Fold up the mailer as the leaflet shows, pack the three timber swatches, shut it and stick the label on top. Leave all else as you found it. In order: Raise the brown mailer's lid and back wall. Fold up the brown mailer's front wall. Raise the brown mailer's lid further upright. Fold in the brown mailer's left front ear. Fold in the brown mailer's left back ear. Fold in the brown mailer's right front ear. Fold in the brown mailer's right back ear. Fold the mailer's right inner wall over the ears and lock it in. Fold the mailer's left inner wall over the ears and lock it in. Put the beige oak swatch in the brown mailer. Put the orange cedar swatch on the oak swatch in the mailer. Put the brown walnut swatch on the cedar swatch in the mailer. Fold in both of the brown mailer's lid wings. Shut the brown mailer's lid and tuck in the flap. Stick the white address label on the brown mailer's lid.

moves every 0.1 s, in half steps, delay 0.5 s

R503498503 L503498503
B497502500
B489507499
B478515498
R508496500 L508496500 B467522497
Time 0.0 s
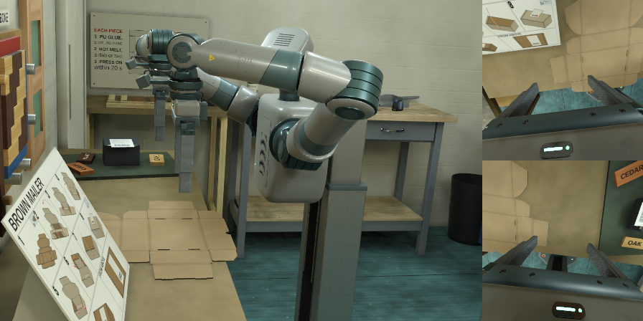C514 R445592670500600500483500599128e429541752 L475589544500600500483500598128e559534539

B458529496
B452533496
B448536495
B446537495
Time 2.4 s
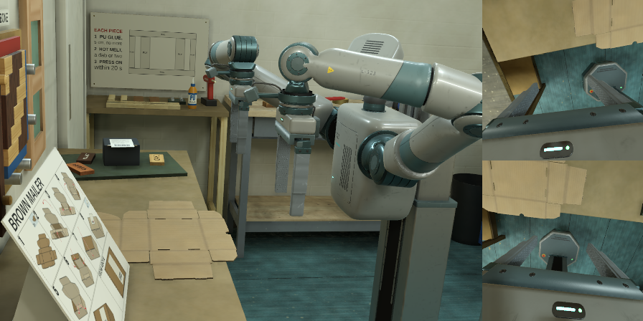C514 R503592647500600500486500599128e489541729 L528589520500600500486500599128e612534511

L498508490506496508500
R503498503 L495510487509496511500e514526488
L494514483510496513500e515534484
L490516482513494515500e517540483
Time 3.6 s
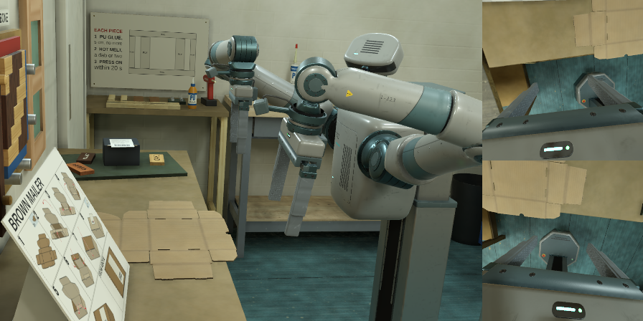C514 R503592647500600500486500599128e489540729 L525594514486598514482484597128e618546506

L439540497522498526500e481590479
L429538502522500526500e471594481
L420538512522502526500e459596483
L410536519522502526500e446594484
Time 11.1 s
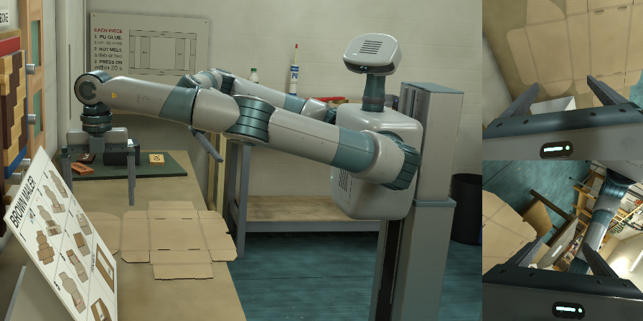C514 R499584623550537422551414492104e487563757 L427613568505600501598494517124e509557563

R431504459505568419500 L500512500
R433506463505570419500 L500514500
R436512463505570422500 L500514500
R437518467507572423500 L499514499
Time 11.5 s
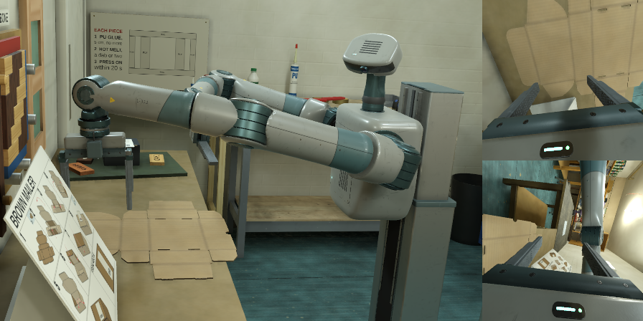C514 R488583615529522407503403477104e488564761 L426616568505600501598495517124e508558564

R441524469507572423500 L497514500
R448530473508574425500 L499514501
R456538477510578429500 L499514501
R464544482510580432500 L500514500
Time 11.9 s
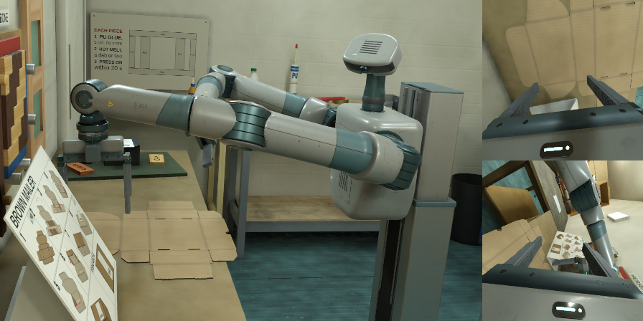C514 R477584609501518402451414484104e488560759 L425618568505600501598495517124e507560565

R473546488510582435500 L500514500
R481546491510584438500 L500514500
R491546495509586442500e517450364 L499514501
R504546496509590445500e522454355 L499514501
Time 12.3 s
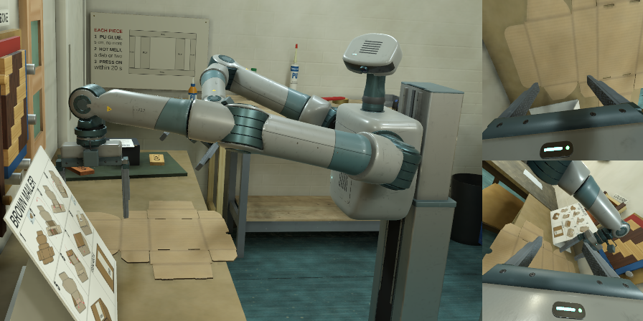C514 R467588603471527408418444509104e488551750 L424621568505600501598494517124e506562566

R518542495506592448500e528464349 L500514500
R531540496505594452500e535474345 L500512500
R551538496502596458500e542484341 L500514500
R564542497502594463500e543498345 L499514501
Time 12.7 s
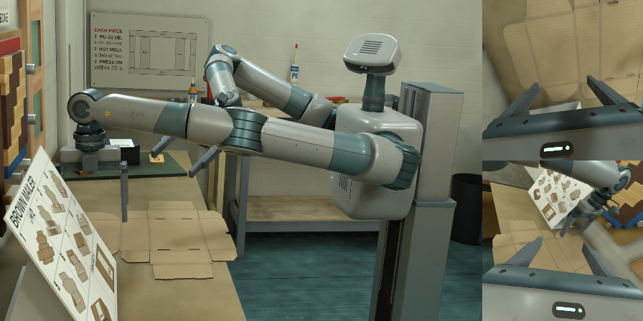C514 R462596601447547429415475547104e489542732 L423623568505600501598495517124e505563566

R558578497501574473500e525528369 L499514501
R542614499502548483500e504558404 L499512501
R520622502500524492500e489568439 L500510503
R507600504 L499508504
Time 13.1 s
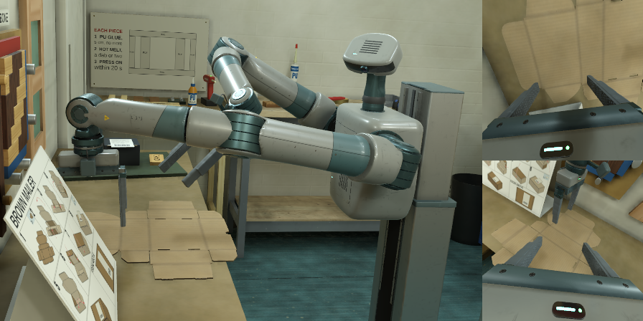C514 R464603600436566461445495583104e493535709 L423626567505600501598495517124e505565567

R503564503
R503536503
hold
hold
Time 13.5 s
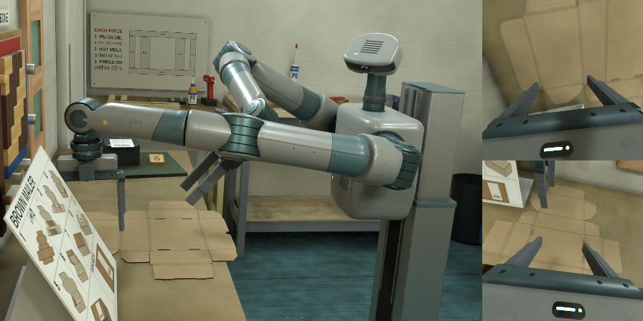C514 R473616599436576488481500598104e498537687 L422628567505600501598495517124e504567568

hold
hold
hold
L506498503
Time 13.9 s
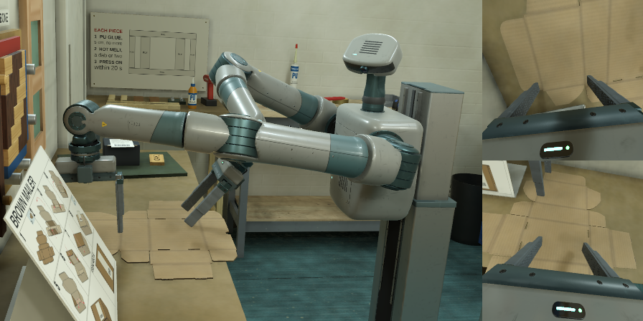C514 R473628599437577489484500599104e496544682 L421629567505600501598495517124e503568569

hold
R504496504
hold
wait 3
R500522500
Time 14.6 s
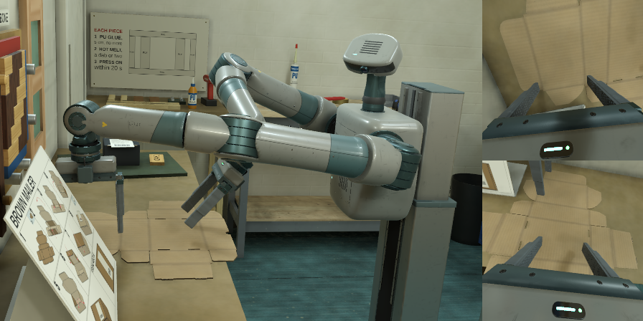C514 R473628599437577489483500599104e496545682 L421630567505600501598495517124e503568569

R500544500501500501500
R500552500
R499538504
R498520520
R495506540e488498527
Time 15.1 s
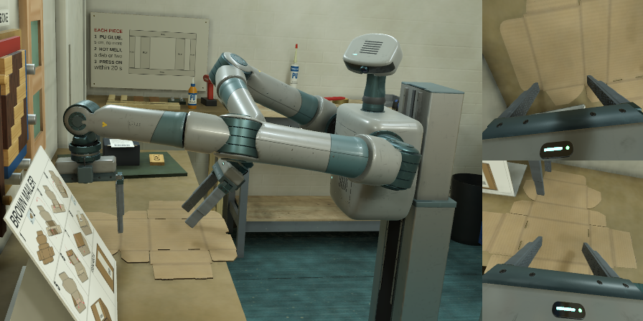C514 R473628599437577489483500599104e496544683 L421630567505600501598495517124e503568569

R491506555e484492543
R490506562501500499500
R489506564
R490506565
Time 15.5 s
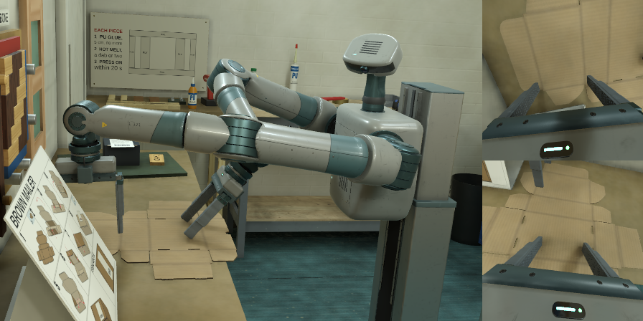C514 R473635599436576489483500599104e495549681 L421630567505600501598495517124e503568569

R489506564
R490506562
R494514544
R496522524e492512512
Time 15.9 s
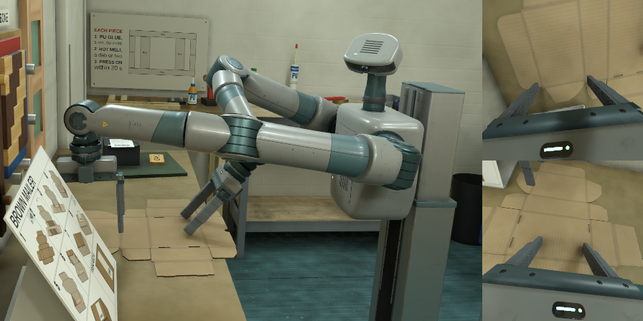C514 R472635606436576489483500599104e493547686 L421629567505600501598495517124e503568569

R500524508e496514496
Re496514496
hold
hold
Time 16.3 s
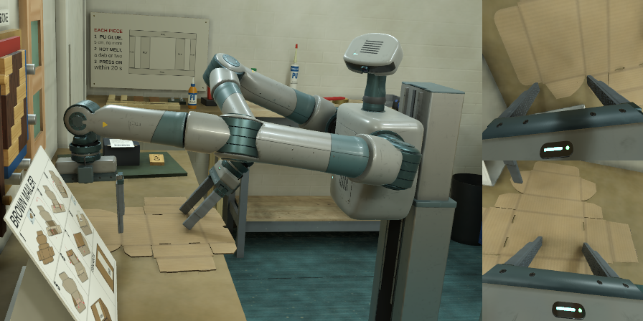C514 R470635615436576489483500598104e491546694 L421630567505600501598495517124e503568569

L511500491500494500500
L518504481500488500500
L518524478e517502459
L512546487e508516472
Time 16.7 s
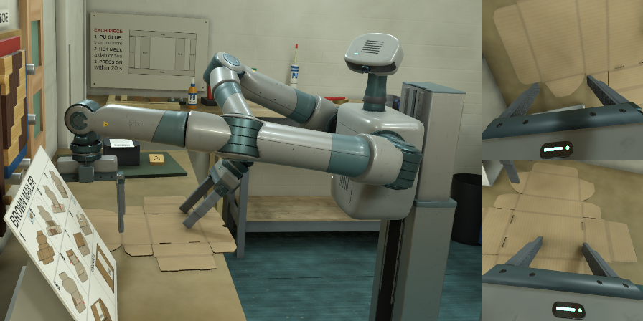C514 R470635616435575488483500598103e490546696 L422629567505600501598495517124e503568569

L506550497e500522489
L503540503
L510520504
L517508505
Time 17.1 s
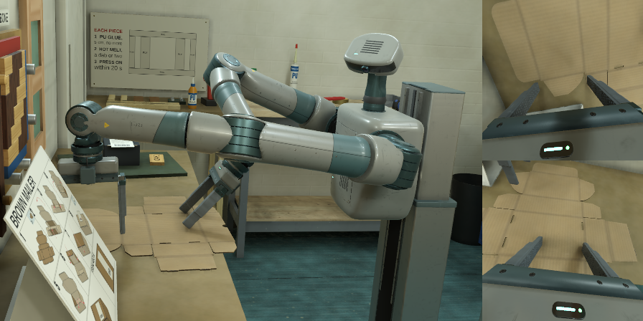C514 R470635616435575488483500598103e491546695 L423630565505600501598495520124e504568567

L520504505
L520500505
L514494505
R499524507 L514486505
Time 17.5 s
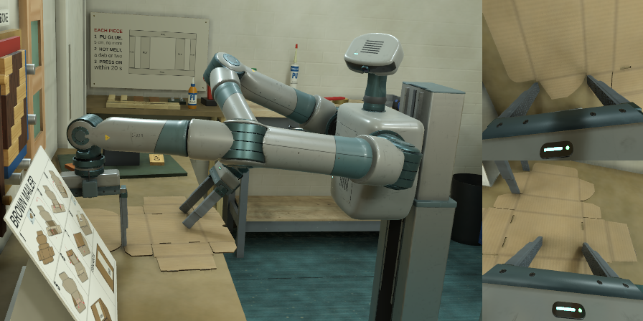C514 R470635616435575488483500598103e490546696 L424637564505600501597495522124e506570562

L516472507
L519458509
L526442511
L534432513e514460491
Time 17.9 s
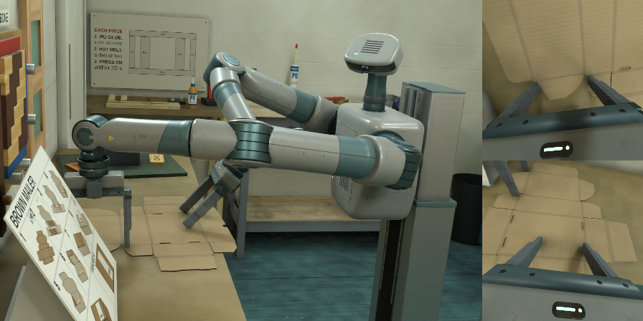C514 R470635616435575488482500598103e490546696 L426637564503600501598497522126e508568557

L543426516e521454484
L547428517503502494488e524454484
L546438519510504496500
L541452520518504495460
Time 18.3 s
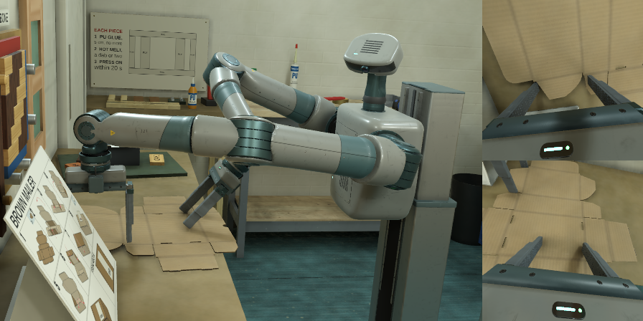C514 R470635616435575488482500598103e490546696 L427633564503600501597497523127e509566556

L534472519525504499462
L542504523530504495460
L537530525530504495462
L537560527528506491460
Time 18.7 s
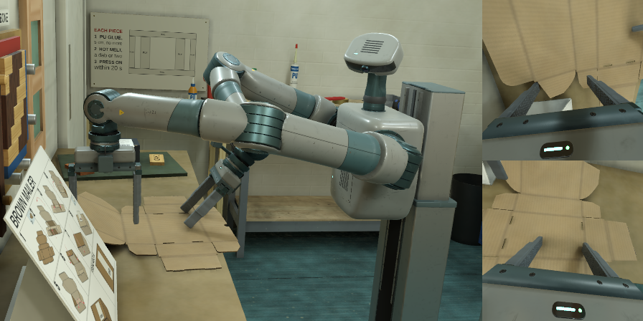C514 R471635617436576488482500598103e490546696 L432620565502600501597498524118e515557551

L532576525518506493464
L532592525510508493473
L513542512
hold
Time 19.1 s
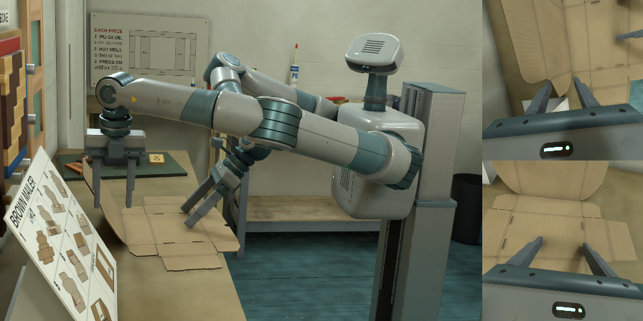C514 R471635617436576488482500598103e490546696 L435611566494599513597502525050e520554544

hold
hold
hold
L513480510502496504500
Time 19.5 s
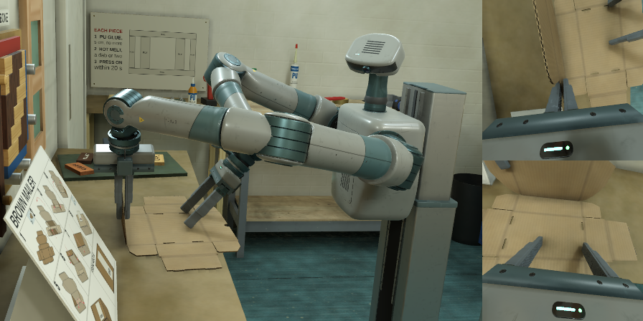C514 R471635617436576488482500598103e490546696 L440619569495597523597499523005e525560536

L533444515502494504500e538462475
L560416521500494503500
L586406529501498501500
L608432534502500504500
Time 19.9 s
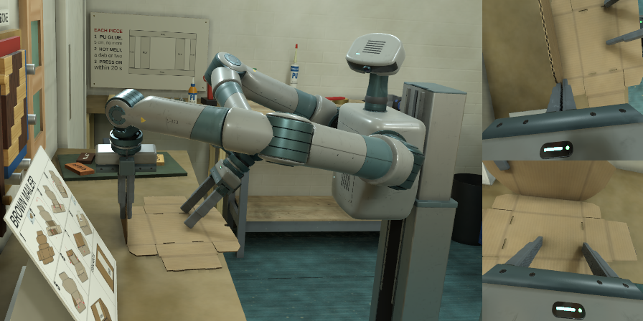C514 R471635617435575488482500598103e490546696 L441619570496597523598498522003e525560535

L620462537497502511500
L624496538496502521500e609498424
L625524537494504530500
L618554536491504536500
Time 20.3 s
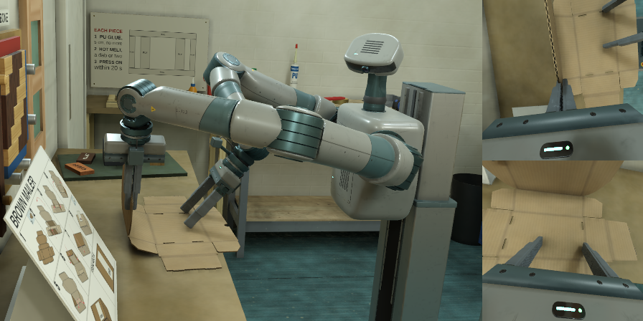C514 R471635617436576488482500598103e490546696 L445611571490597522597504526004e530556531

L608580532490504540500
L581580525494504530500
L548566516
L519546507501502496500
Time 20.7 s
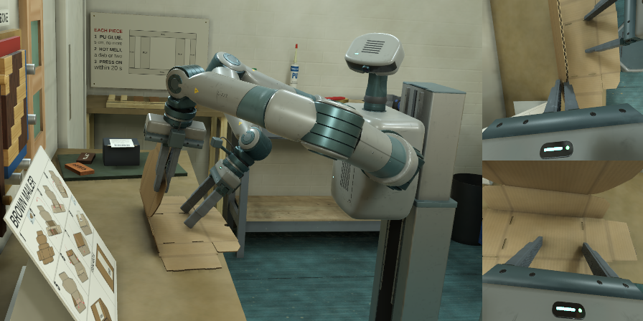C514 R471635617436576488482500598103e490546696 L462603575476595518595519526009e546551520

hold
L477512495505502477500
L449486487509502464500
L417470479512502453500e415458551
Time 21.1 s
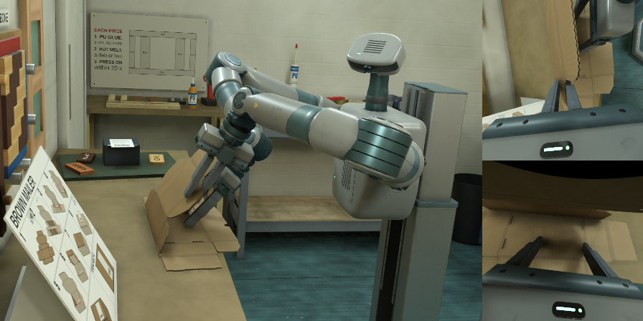C514 R471635617435575488482500598103e490546696 L479610580451586512586546523016e565557509

L398468474512500447500e390456569
L392482474511500445500e373468581
L395498474513500446532e365482589
L400510468512500450500
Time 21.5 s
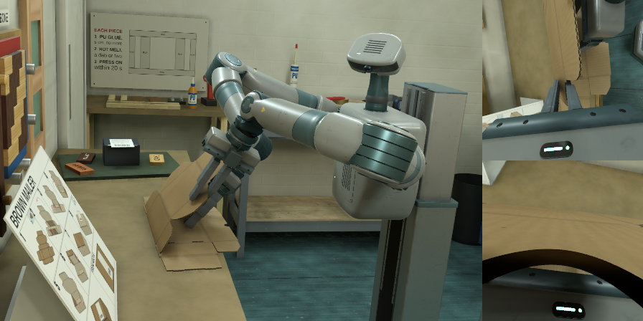C514 R471635617435575488482500598103e490547696 L480610580452587513586545523016e567558507

L413512461509500456500
L437500448508500463500
L477498414504498476500
R494520503501500499500 L522500393503496489500e514510483
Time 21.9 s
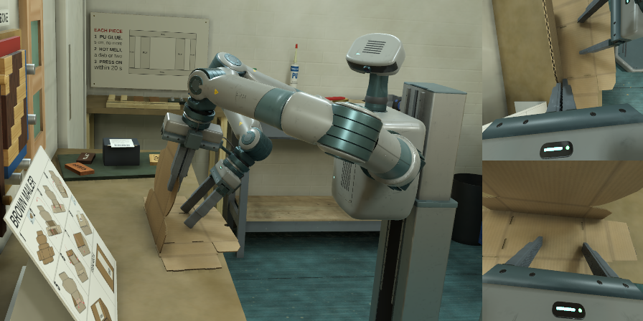C514 R471635617435576488482500598103e490546696 L464603576476595520595519525003e553552516

R499506504501492499500 L573504409497488497500
R500492503501484496500 L611510448493482502465
R491484483505484483500 L636512500489474503500e625500409
R478478465509490470466 L648512539489472503500e620498424
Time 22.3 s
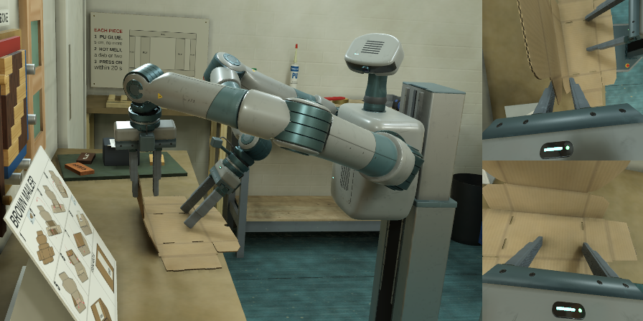C514 R471635617436576488482500598103e490546696 L451605569501597525597493525035e533552530

R464476465510496460500 L649514567489476503500e603498441
R454486481510498455500 L642522583487482502500e578496461
R450496500510500452500 L623532603486494500500
R454506508510500452500 L605540619484506499500
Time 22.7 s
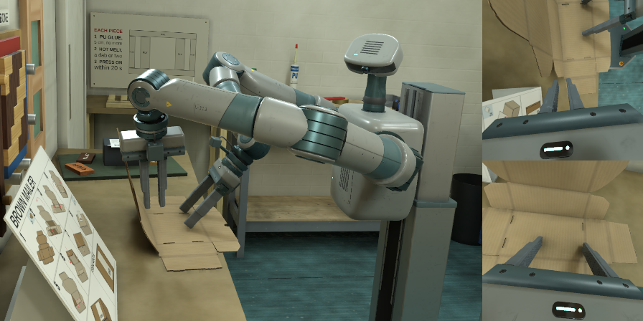C514 R471635617438577486478500598104e490546698 L462607555502597524594491531006e541554524

R468514508510500452500 L589544632484518496500
R483524503510498455500 L581548638484524496500e437466545
R496528499508498469500 L575556638483526495500
R500528500 L569564630484526496500
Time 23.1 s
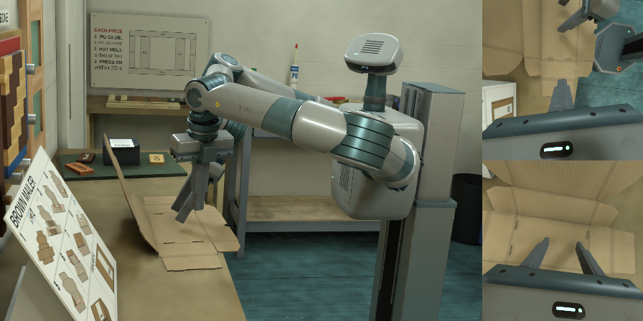C514 R465632612456589490475499597070e489546700 L485610565496599517590496544000e559553512

R501522501501500496500 L553566601489520497500
R503516503 L537560568493514499500
R503516503 L519546538
L509530520499504499500
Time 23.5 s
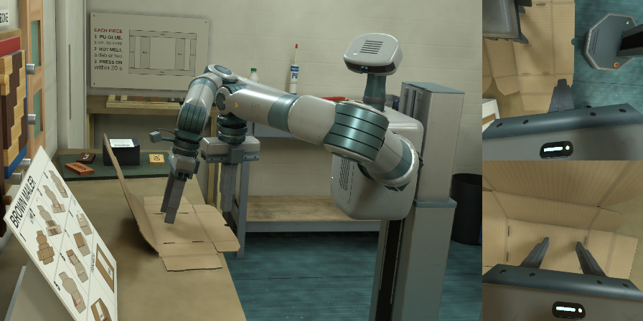C514 R459635613482598496475500597070e486555700 L500617585498600507593499536000e557550515

hold
hold
hold
L500500503
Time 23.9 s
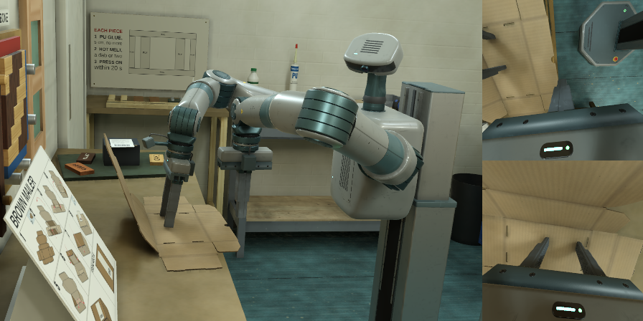C514 R459637612486599496474500597070e485559697 L508627601499600500596501526000e545546524

hold
hold
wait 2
L499500501
hold
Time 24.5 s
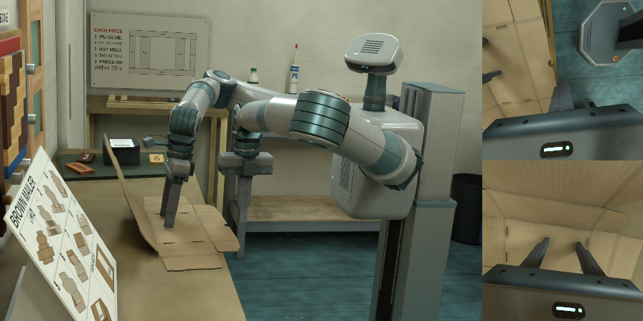C514 R459637612486599496474500597070e485559697 L509630602500600500597500525000e541547526

hold
L499500501
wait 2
L494522500
L490544499e486522500
L490550499e484526499
L492540500e489520497
L492520500e492512500
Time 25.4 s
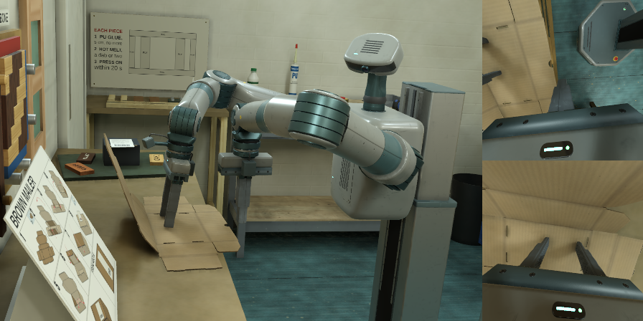C514 R459637612486599496474500597070e485559697 L508630602500600500597500525000e541547526

L487508499e494508500
L486500497e497504500
L487498499e497502500
L487490499e500498500
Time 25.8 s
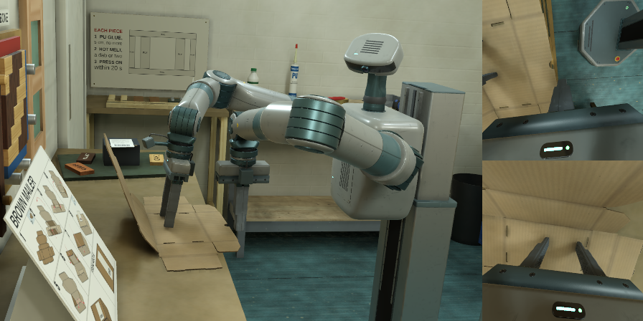C514 R459637612486599496474500597070e485559697 L507636602500600500597500525000e540550526

L487478499e504492498
L486466500503500508500e517488491
L483456500506500517500
L479452499513500524500
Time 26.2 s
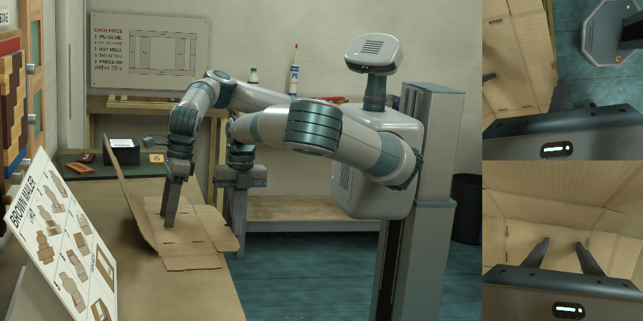C514 R459637612486599496475500597070e485559697 L506638601500600500597500525000e539551526

L473448496519498526500
L464450494525498526500
L455454493529498525500
L445462489530498521500
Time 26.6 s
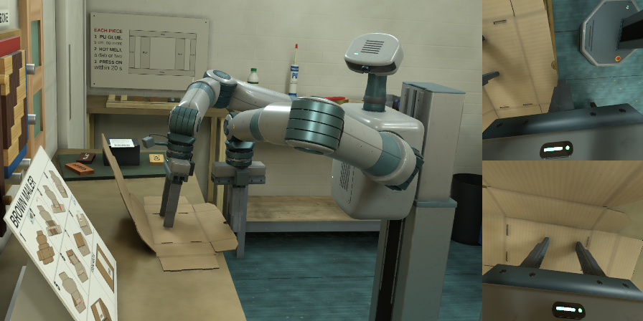C514 R459637612486599496475500597070e485559697 L505635601500600500597500525000e539550526

L436472486531498516500
L430484483530498512500
L427498480526498511500e522542477
L430510480520498508500e510532487
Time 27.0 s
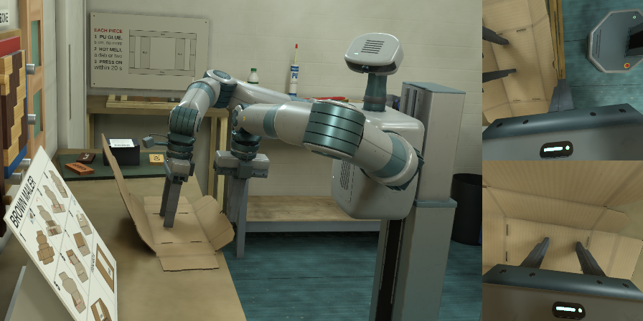C514 R459637612486599496475500597070e485559697 L500627600486598513596510526000e550552518

R504516504e500506497 L435520482516498507500
Re500504497 L439534483510498504500
L447544486507498504500
L463538490
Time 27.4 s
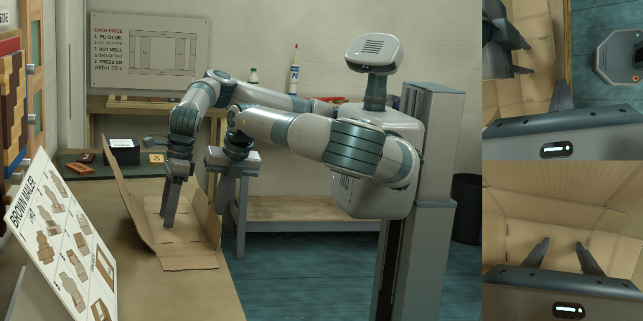C514 R459637612486599496475500597070e485559697 L492623598480594528595512528000e556557512

L484522496501500501500
L511498503503502497500
L540480505506502494500
L581474500507506487500
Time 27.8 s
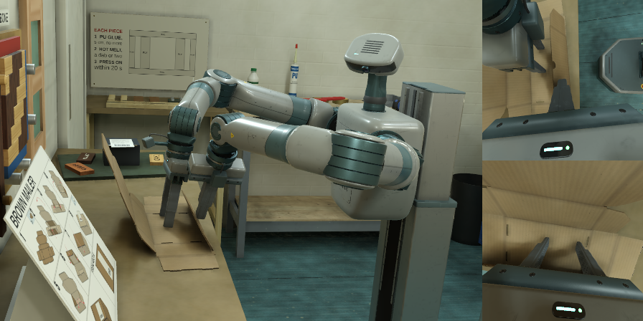C514 R459637612486599496475500597070e486559697 L481626595477590536595512530000e557562511

L613480486504508482500
L616502456498508482500
L602526428493506482500e578522467
L573538423490504487500
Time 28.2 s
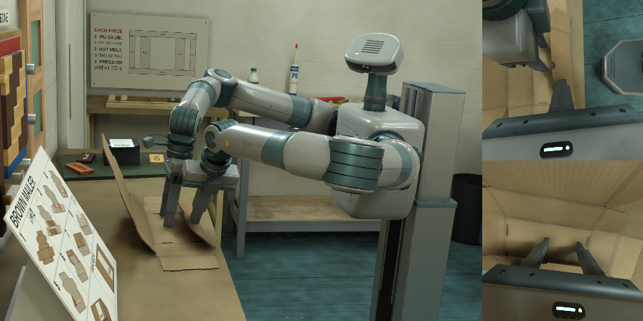C514 R459637612486599496475500597070e486558697 L479628595477589539595512530000e556565510

L547538437
L525526460
L512516476497502497500
hold
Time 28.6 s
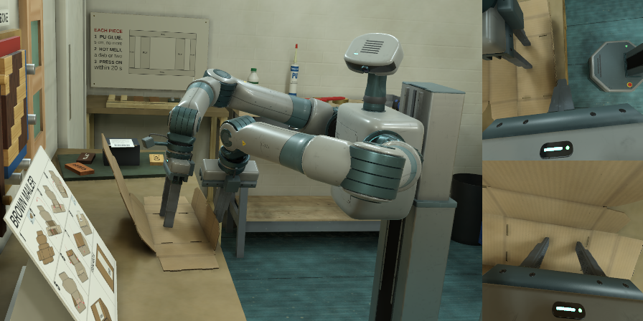C514 R459637612486599496475500597070e486558697 L495627591485590540596504527000e565566506

hold
hold
hold
L504470487
